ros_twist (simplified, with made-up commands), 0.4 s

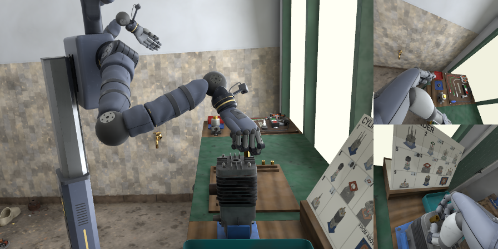R 272 -649 243, 0 0 -100, 16 -99 0, 14, tips 17 26 106, 18 68 108, 6 43 73, -10 41 63, -22 40 57. L 479 371 555, 64 -54 -54, -44 -84 32, 96, tips 15 12 123, 21 -106 124, 4 -106 125, -13 -107 122, -28 -104 102. Base. Camera -273 -1347 576, 45 86 -26, 88 -48 -7

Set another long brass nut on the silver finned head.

right_twist: {linear: {x: 0.009, y: 0.014, z: 0.058}, angular: {x: -0.19, y: -0.09, z: 0.00}}
right_gripper: {position: 0.014}
right_thumb: {thumb_x: 0.000, thumb_y: 0.000, thumb_z: 0.000}
right_index: {index_x: 0.000, index_y: 0.000, index_z: 0.000}
right_middle: {middle_x: 0.000, middle_y: 0.000, middle_z: 0.000}
right_ring: {ring_x: 0.000, ring_y: 0.000, ring_z: 0.003}
right_little: {little_x: 0.002, little_y: 0.000, little_z: 0.003}
left_twist: {linear: {x: 0.000, y: 0.000, z: 0.000}, angular: {x: 0.00, y: 0.00, z: 0.00}}
left_gripper: {position: 0.096}
left_thumb: {thumb_x: 0.000, thumb_y: 0.000, thumb_z: 0.000}
left_index: {index_x: 0.000, index_y: 0.000, index_z: 0.000}
left_middle: {middle_x: 0.000, middle_y: 0.000, middle_z: 0.000}
left_ring: {ring_x: 0.000, ring_y: 0.000, ring_z: 0.000}
left_little: {little_x: 0.000, little_y: 0.000, little_z: 0.000}
cmd_vel: {linear: {x: 0.000, y: 0.000}, angular: {z: 0.000}}
